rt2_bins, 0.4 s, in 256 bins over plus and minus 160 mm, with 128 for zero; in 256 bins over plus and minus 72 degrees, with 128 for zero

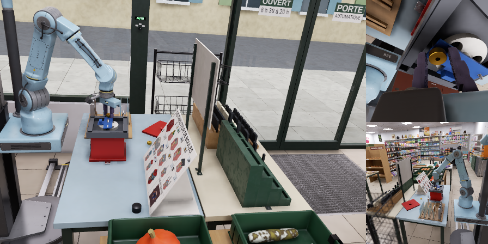R 406 -119 983, 0 0 -100, 69 -73 0, 31. Base. Camera 433 -1578 1625, 22 88 -42, 98 -20 9

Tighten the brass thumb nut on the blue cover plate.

0 125 120 128 128 128 204 147 128 128 128
